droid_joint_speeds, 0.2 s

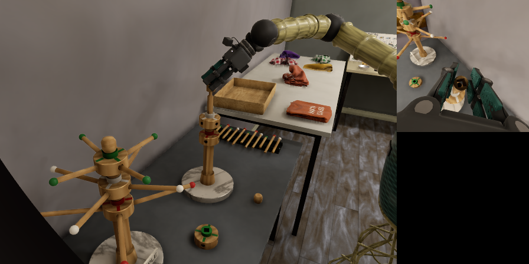R joints 109 35 87 113 -107 -56 50, 767 72 455, 59 45 -67, 61 -79 0, 30. Torso joints 619. Camera 330 903 756, 44 -76 -47, -86 -51 2

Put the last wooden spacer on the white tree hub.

[-0.11, 0.01, -0.01, 0.04, -0.15, 0.02, 0.06, 1.00, -0.003]
